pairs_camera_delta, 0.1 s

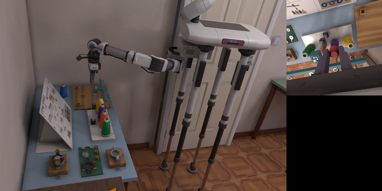R -313 -94 1522, -16 87 47, -28 -50 82, 23. Base. Camera 998, 11 -87 -49

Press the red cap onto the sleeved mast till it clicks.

position x=+28 y=-8 z=-44 rotation rx=-0.2 ry=-0.4 rz=+0.5 grip=-23
